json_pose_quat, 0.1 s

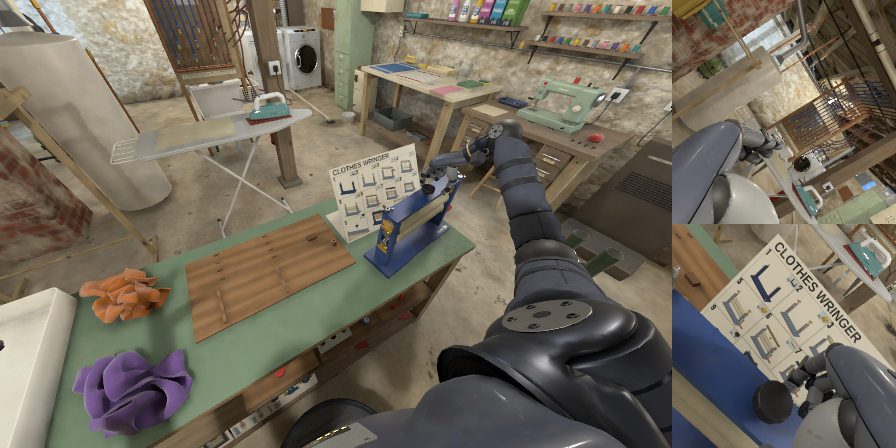R 516 -573 278, 0 0 -100, 92 40 0, 33, tips 15 16 124, 16 83 126, 6 44 74, -10 40 66, -21 40 59. L 416 342 420, 67 -72 17, -73 -68 -3, 96, tips 15 12 123, 21 -106 124, 4 -106 125, -13 -107 122, -28 -104 102. Base. Head -26 46. Camera 125 -34 712, 63 -30 -72, -43 -90 0
{"right": {"position": [0.516, -0.573, 0.278], "rotation": [0.002, -0.548, -0.837, 0.001], "gripper": 0.033, "thumb": [0.015, 0.016, 0.124], "index": [0.016, 0.083, 0.126], "middle": [0.006, 0.044, 0.074], "ring": [-0.010, 0.040, 0.066], "little": [-0.021, 0.040, 0.059]}, "left": {"position": [0.416, 0.342, 0.420], "rotation": [0.296, 0.586, -0.266, 0.706], "gripper": 0.096, "thumb": [0.015, 0.012, 0.123], "index": [0.021, -0.106, 0.124], "middle": [0.004, -0.106, 0.125], "ring": [-0.013, -0.107, 0.122], "little": [-0.028, -0.104, 0.102]}, "base": [0.000, 0.000, 0.000], "head": [-0.449, 0.798]}

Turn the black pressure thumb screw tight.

{"right": {"position": [0.492, -0.590, 0.278], "rotation": [0.000, -0.496, -0.868, 0.000], "gripper": 0.031, "thumb": [0.015, 0.015, 0.124], "index": [0.015, 0.080, 0.125]}, "left": {"position": [0.415, 0.340, 0.420], "rotation": [0.295, 0.585, -0.267, 0.707]}, "base": [0.000, 0.000, -0.001]}
